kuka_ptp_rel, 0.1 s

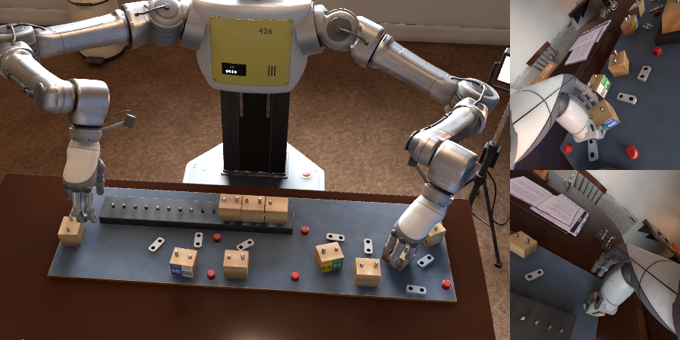R joints 72 76 -52 102 -110 78 -130, 639 -300 137, 0 0 -100, 99 -10 0, 60, tips 12 12 134, 26 89 136, 7 89 135, -11 43 71. L joints 39 69 -24 107 82 -70 -1, 650 376 51, 0 0 -100, -78 62 0, 42, tips 13 -19 134, 26 -77 136, 7 -77 136, -11 -43 72. Torso joints 502. Base. Camera 1442 102 1116, -69 -5 -72, -7 100 1

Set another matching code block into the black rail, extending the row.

R: GRIP(60.0)
L: PTP_REL {A1 0.41, A2 0.18, A3 0.13, A4 0.06, A5 0.32, A6 -0.38, A7 0.17}
L: GRIP(23.8)
L: SET_thumb({thumb_x 1.9, thumb_y -16.9, thumb_z -6.4})
L: SET_index({index_x -0.9, index_y 7.5, index_z -2.9})
L: SET_middle({middle_x 0.0, middle_y 7.4, middle_z -2.9})
L: SET_ring({ring_x 0.0, ring_y 0.0, ring_z -1.0})
